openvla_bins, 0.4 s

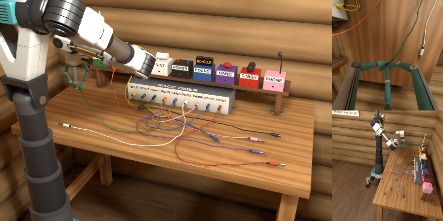R -416 -108 1738, -6 76 65, -77 38 -52, 6, tips 0 -16 199, 2 3 195, -7 4 198. Base. Camera 856, -1 -88 -47

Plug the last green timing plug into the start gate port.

133 91 165 130 179 154 0 128 129 127 129 128 128 128 128 129 128 128 128
